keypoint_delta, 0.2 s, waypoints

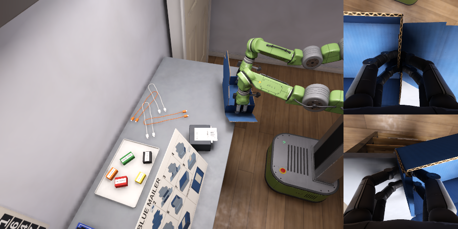R 340 1011 1017, -25 96 -13, -22 -19 -96, 3, tips 18 -8 142, 18 12 143, -18 18 144, -18 -1 144. L 299 1005 782, 1 100 0, -7 0 -100, 1, tips 17 4 146, 18 -12 146, -18 -7 146, -18 10 146. Base. Camera 1036, -7 79 61, 100 9 0

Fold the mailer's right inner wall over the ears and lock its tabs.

R501500500499499494501501503t500516491i500471482m500465480r500533475 L512488497482501502483500513t500507499i500495499m500495499r500505499 B500500500
